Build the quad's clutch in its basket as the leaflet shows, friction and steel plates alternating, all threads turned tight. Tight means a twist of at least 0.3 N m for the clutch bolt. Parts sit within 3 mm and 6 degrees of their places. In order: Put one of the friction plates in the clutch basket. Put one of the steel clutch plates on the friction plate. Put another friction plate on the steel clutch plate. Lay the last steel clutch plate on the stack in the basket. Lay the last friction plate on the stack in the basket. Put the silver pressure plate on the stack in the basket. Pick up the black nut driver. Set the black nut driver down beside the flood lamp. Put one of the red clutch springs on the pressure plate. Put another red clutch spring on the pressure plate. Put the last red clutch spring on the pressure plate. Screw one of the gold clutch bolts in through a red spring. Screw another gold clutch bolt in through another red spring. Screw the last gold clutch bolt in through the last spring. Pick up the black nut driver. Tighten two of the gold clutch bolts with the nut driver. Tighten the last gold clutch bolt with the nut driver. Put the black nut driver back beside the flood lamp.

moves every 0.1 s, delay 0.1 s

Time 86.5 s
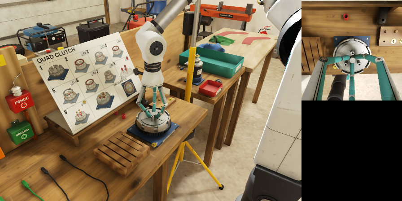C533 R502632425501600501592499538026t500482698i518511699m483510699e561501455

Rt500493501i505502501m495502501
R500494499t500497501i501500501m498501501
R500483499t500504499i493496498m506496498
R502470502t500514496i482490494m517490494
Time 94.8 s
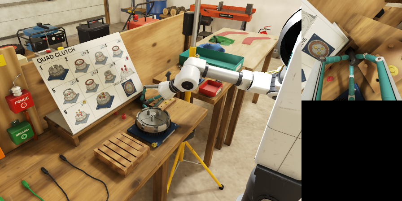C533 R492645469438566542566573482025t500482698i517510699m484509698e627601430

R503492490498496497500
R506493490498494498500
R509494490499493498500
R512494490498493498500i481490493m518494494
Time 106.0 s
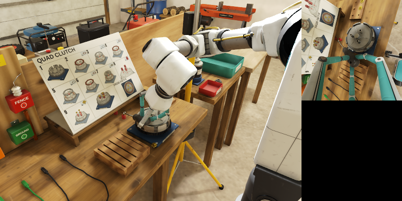C533 R493621400469583547546556431022t500485697i515510698m484510699e548565448

R483519479504509503500e460491476
R485517482503508503500e469495479
R488513486502507502500e477498483
R493508490e487499490
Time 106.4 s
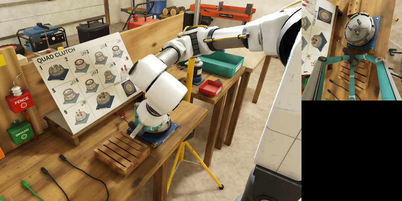C533 R488627395471580552538560429022t500486697i515510698m484510699e537563441

R497504495
Rt500522492i458482479m542482479
hold
hold
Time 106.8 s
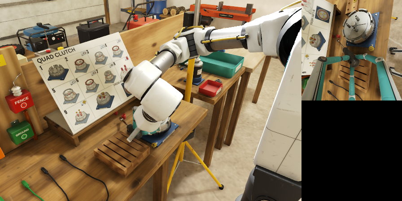C533 R487628394472580553537560429022t500486697i515510698m484511699e535563440

hold
R498502502501500501500t500526489i462477480m538477480e501496502
R497506506502500502500e501493503
R495509510502500503500e502490505
R495510511502500503500e502489506
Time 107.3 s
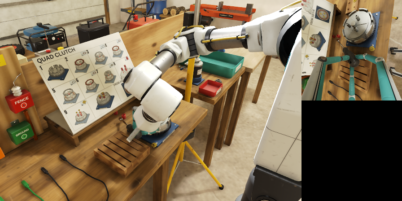C533 R487629395472580553536560429022t500485697i515510698m484510699e535562440

R495508511502500503500e502488506
R496506510502500502500e500487505
R498505509502500502500e500487504
R501505507502501501500e498487503
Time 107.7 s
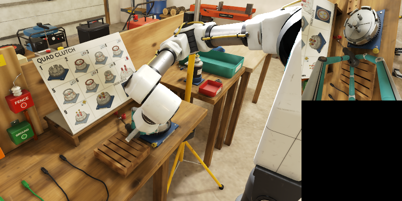C533 R485632399469578555534563430022t500485697i515510698m484510699e535559442

R502504505502502501500e496490499
R502503502502503501500e493490497
R500501499502505501500
R499500498501507500500e490494493
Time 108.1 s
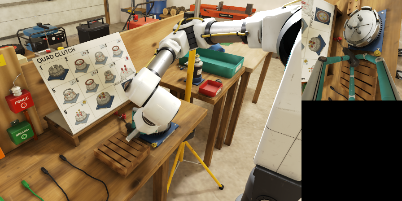C533 R485634401469576557532565431022t500485697i515510698m484510699e534555442

R498499498501509500500e489495492
R497498499500510500500e489492492
R496497499500510500500e490491494
R496496500499511500500e491490495
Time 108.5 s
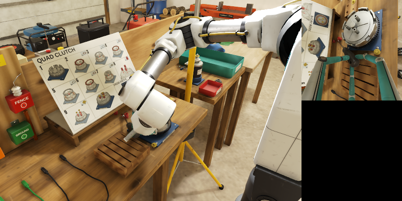C533 R485634401474576560526565429022t500485697i515510698m484510699e530554439

R496495500499510499500e492489496
R496494501498511499500e494489498
R496493502498510499500e496489499
R496492502497510500500e498488501
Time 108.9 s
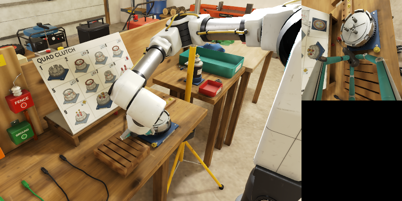C533 R484633402483577561517563425022t500485697i515510698m484510699e527550437

R496492502497510500500e499487503
R497491502496510500500e499486502
R497491503497509499500e499486502
R496491502497508499500e499486502
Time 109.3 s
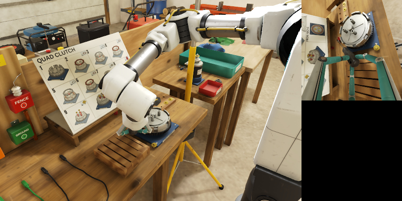C533 R483631403489580559509560421022t500485697i515510698m484510699e526546437

R496492501498504500500e499485502
R496492499498500500500e499482502
R500493496499494500500e499478502
R504494493500489500500e500478503
